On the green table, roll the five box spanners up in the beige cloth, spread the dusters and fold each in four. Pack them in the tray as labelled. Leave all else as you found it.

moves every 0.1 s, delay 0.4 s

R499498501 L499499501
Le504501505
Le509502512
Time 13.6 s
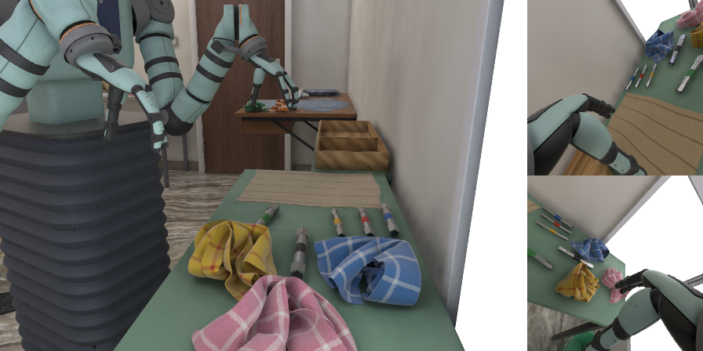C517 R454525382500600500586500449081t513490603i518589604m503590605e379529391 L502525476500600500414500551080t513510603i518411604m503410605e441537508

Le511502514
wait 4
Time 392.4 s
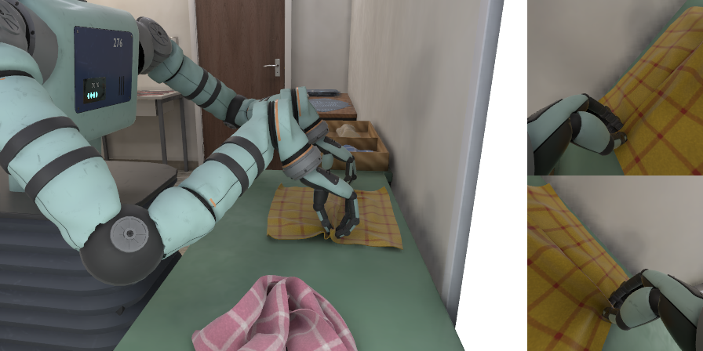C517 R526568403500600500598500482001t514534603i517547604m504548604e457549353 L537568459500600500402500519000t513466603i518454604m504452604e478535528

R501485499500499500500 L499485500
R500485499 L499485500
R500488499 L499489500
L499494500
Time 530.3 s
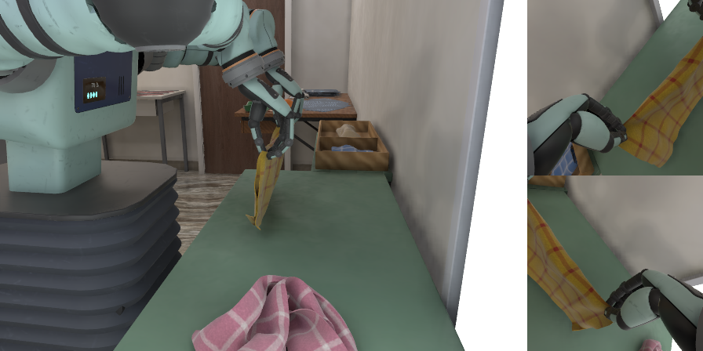C517 R497536408480598501598520494000t512536602i517547604m503549604e477485333 L506534463480598505405480525000t514464603i518457604m504456605e485495541

hold
hold
Lt500491496
hold
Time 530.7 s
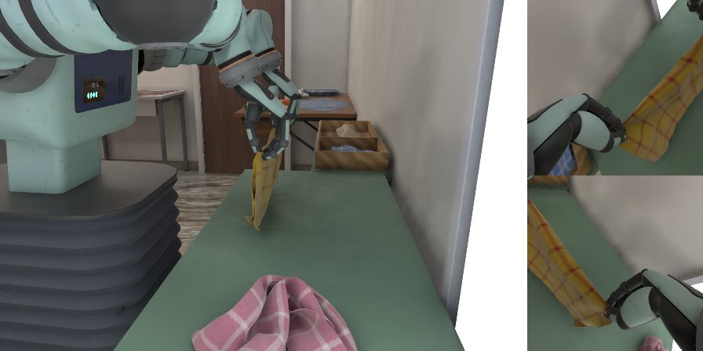C517 R496536408479598501598521494000t512536602i517547604m503549604e477485334 L505534463480598505406479525000t514464603i518457604m504456605e485495541

hold
hold
hold
hold
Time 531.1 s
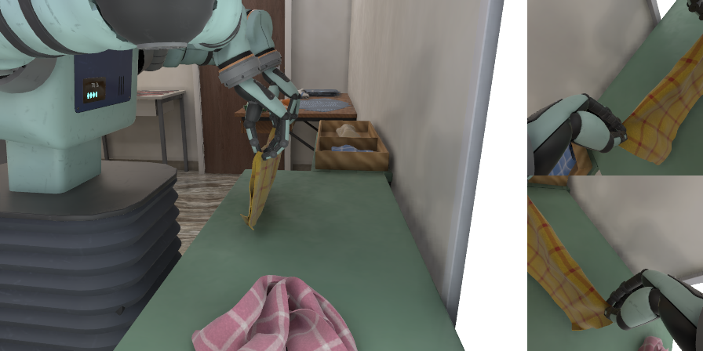C517 R496536408479598501598521494000t512536602i517547604m503549604e477485334 L505534463480598505406479525000t514464603i518457604m504456605e485495541

hold
hold
hold
hold
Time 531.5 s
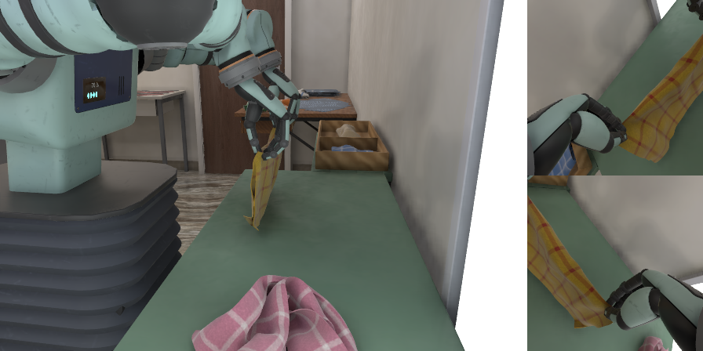C517 R496536408479598501598521494000t512536602i517547604m503549604e477485334 L505534463480598505406479525000t514464603i518457604m504456605e485495541

hold
hold
hold
R502502499500500501500 L503503499501500501500
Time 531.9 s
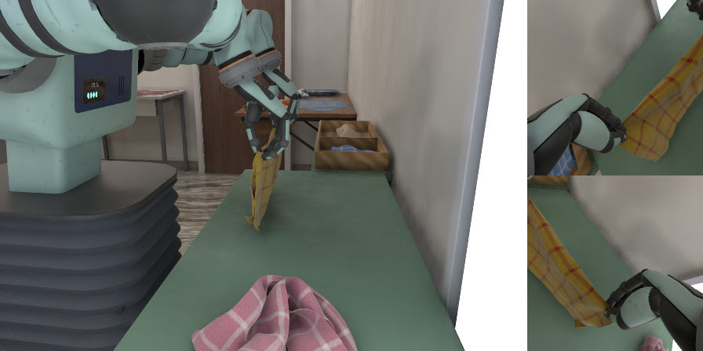C517 R496536408479598501598521494000t512536602i517547604m503549604e477485334 L505534463480598505406479525000t514464603i518457604m504456605e485495541

R506506498500501502500 L506507499501499502500
R507507498501502503500 L507508499501498502500
R507506498501502502500 L507507498501498502500e504511494
R510505498500501501500 L510505497500498501500
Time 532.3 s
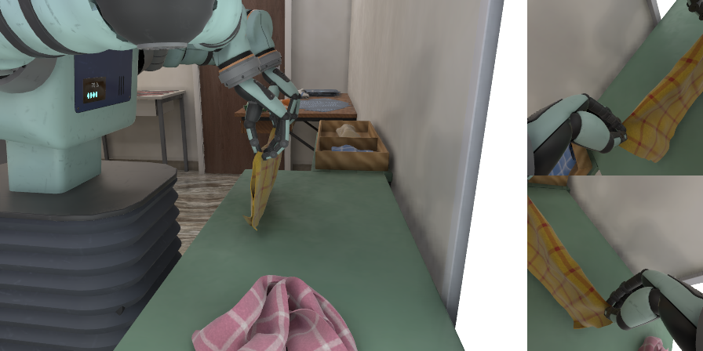C517 R497536408479598501598521494000t512536602i517547604m503549604e477486333 L505534463479598505406479525000t514464603i518457604m504456605e486495540

R514504498500501501500 L514503497500499501500
R516503497500500501500 L515503497
R516503497500500501500 L515503497500500501500
R515503497500500501500e501511502 L515503497500500501500
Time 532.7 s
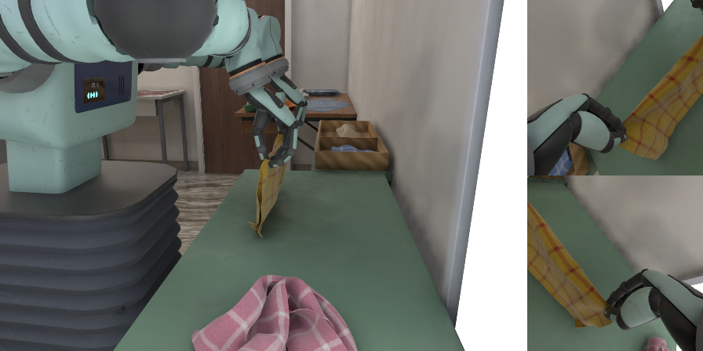C517 R500539407475597502597525492000t512536602i517547604m503549604e477489333 L509538462476597506406475523000t514464603i518457604m504456605e487499538

R515503497501500501500 L516503497500500501500
R515505497501500501500 L516504497501500501500
R515506497500500501500 L515505497
R515506497500500501500 L515506497500500501500
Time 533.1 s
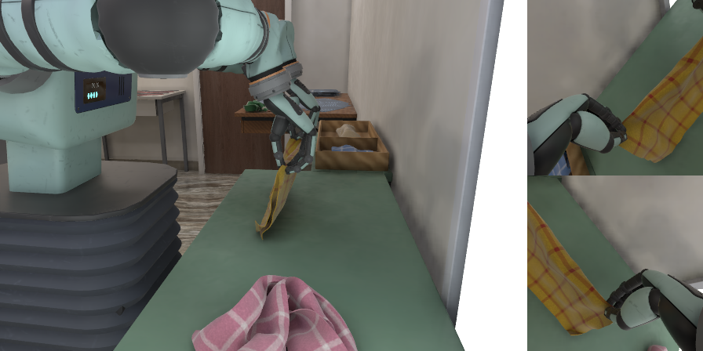C517 R508542406473596502596527492000t512536602i517547604m503549604e478492334 L516540461473596506406473522000t514464603i518457604m504456605e489501536

R515506497500500501500 L514506497
R515506497 L515506497500500501500
R515507498500500501500 L515507497
R515509497 L515509497501500500500
